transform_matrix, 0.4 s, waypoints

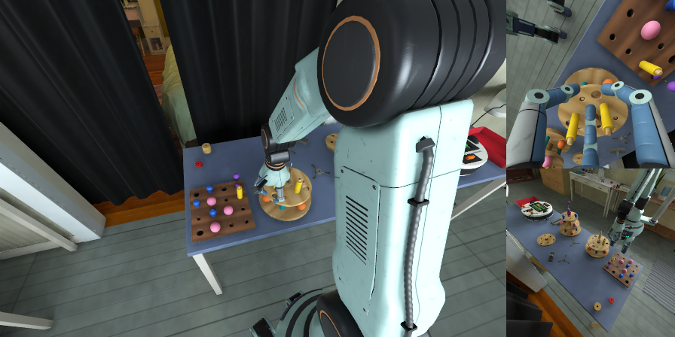R 356 -95 167, -1 -1 -100, 98 -18 0, 36, tips 0 -26 146, 22 13 146, -22 12 147. Base. Camera 40 170 745, 58 -34 -74, -51 -86 0
matrix: 0.175 0.984 -0.007 0.356 0.984 -0.176 -0.015 -0.095 -0.016 -0.005 -1.000 0.167; gripper: 0.036; thumb: 0.000 -0.026 0.146; index: 0.022 0.013 0.146; middle: -0.022 0.012 0.147
base: 0.000 0.000 0.000

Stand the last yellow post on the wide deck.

matrix: 0.173 0.985 0.003 0.496 0.985 -0.173 0.001 -0.033 0.002 0.003 -1.000 0.108
